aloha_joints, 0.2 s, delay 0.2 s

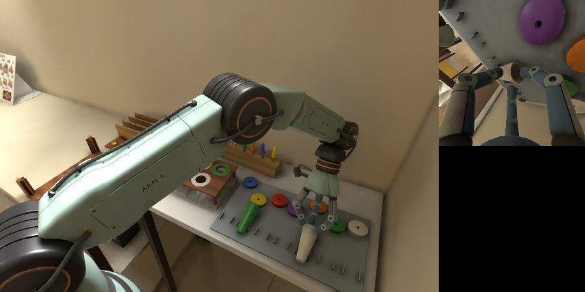R joints 19 58 60 -12 82 35, 476 -233 55, -50 -9 -86, 58 -77 -25, 34, tips 0 -25 147, 21 12 147, -22 13 147. Torso joints 275. Base. Camera 11 -340 644, 59 55 -60, 65 -76 -5
[0.324, 1.013, 1.043, -0.208, 1.427, 0.615, 0.24, 0.000, -0.025, 0.147, 0.021, 0.012, 0.147, -0.022, 0.013, 0.147, 0.275, 0.000, 0.000, 0.000]

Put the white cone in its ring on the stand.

[0.335, 0.980, 1.142, -0.214, 1.357, 0.620, 0.12, 0.000, -0.017, 0.147, 0.013, 0.007, 0.147, -0.014, 0.008, 0.147, 0.275, 0.000, 0.000, 0.000]
